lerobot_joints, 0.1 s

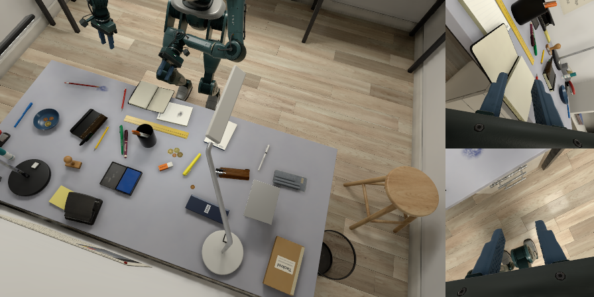R joints 55 63 -56 125 68 -96 -110, 401 -275 129, 18 -6 -98, -26 -97 1, 42. L joints 57 22 -107 116 -22 -94 -29, 440 19 69, 95 -8 -31, 18 -67 72, 34. Torso joints 331. Base. Camera 1183 510 1111, -41 -9 -91, -32 95 5
{"right_j1.pos": 54.8, "right_j2.pos": 63.4, "right_j3.pos": -56.4, "right_j4.pos": 125.2, "right_j5.pos": 67.8, "right_j6.pos": -96.3, "right_j7.pos": -110.1, "right_grip.pos": 39, "left_j1.pos": 56.5, "left_j2.pos": 21.6, "left_j3.pos": -106.8, "left_j4.pos": 115.8, "left_j5.pos": -22.0, "left_j6.pos": -94.4, "left_j7.pos": -28.7, "left_grip.pos": 31, "t1.pos": 330.8, "forward.pos": 0.0, "left.pos": 0.0, "turn_left.pos": 0.0}

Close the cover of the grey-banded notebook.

{"right_j1.pos": 54.9, "right_j2.pos": 63.4, "right_j3.pos": -56.3, "right_j4.pos": 125.2, "right_j5.pos": 67.9, "right_j6.pos": -96.3, "right_j7.pos": -110.1, "right_grip.pos": 39, "left_j1.pos": 49.6, "left_j2.pos": 22.8, "left_j3.pos": -109.4, "left_j4.pos": 111.0, "left_j5.pos": -37.0, "left_j6.pos": -94.1, "left_j7.pos": -12.5, "left_grip.pos": 31, "t1.pos": 330.2, "forward.pos": 0.1, "left.pos": 0.0, "turn_left.pos": 0.0}
